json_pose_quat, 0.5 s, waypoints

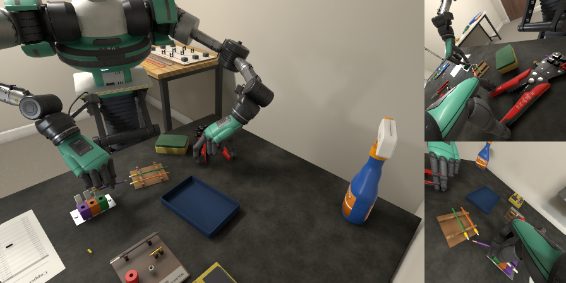R 542 -96 42, -2 11 -99, 87 50 3, 0, tips 15 39 125, 16 54 126, 6 44 66, -9 41 59, -21 40 54. L 519 206 17, 1 -3 -100, 23 97 -2, 94, tips 15 8 124, 23 -102 125, 6 -101 125, -10 -40 66, -21 -39 59. Base. Camera 1059 -67 457, -76 36 -54, 43 90 0
{"right": {"position": [0.542, -0.096, 0.042], "rotation": [0.037, -0.499, -0.865, -0.041], "gripper": 0.000, "thumb": [0.015, 0.039, 0.125], "index": [0.016, 0.054, 0.126], "middle": [0.006, 0.044, 0.066], "ring": [-0.009, 0.041, 0.059], "little": [-0.021, 0.040, 0.054]}, "left": {"position": [0.519, 0.206, 0.017], "rotation": [0.007, 0.114, 0.993, -0.013], "gripper": 0.094, "thumb": [0.015, 0.008, 0.124], "index": [0.023, -0.102, 0.125], "middle": [0.006, -0.101, 0.125], "ring": [-0.010, -0.040, 0.066], "little": [-0.021, -0.039, 0.059]}, "base": [0.000, 0.000, 0.000]}

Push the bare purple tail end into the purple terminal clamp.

{"right": {"position": [0.561, -0.115, 0.089], "rotation": [-0.169, -0.476, -0.860, 0.077], "gripper": 0.001, "thumb": [0.015, 0.047, 0.123], "index": [0.017, 0.046, 0.124], "middle": [0.006, 0.045, 0.065], "ring": [-0.010, 0.042, 0.058], "little": [-0.021, 0.040, 0.053]}, "left": {"middle": [0.006, -0.102, 0.125], "little": [-0.022, -0.039, 0.059]}}
